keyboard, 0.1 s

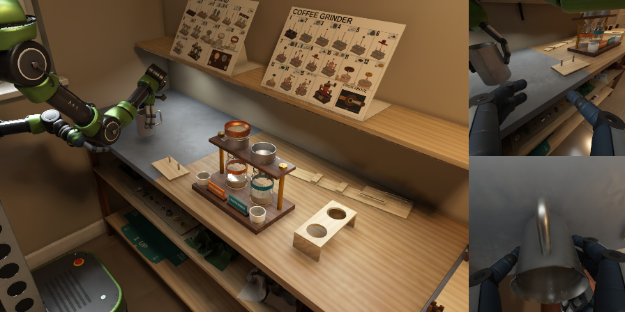R -393 713 1464, -17 97 -15, 53 -4 -84, 70, tips 0 -43 145, 12 45 147, -12 43 147. L -502 717 1279, 95 28 16, 11 17 -98, 62, tips 0 40 146, 12 -39 146, -12 -39 146. Base. Camera 1623, 0 52 85, 100 0 0

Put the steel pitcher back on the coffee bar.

R> a4 w3 x15
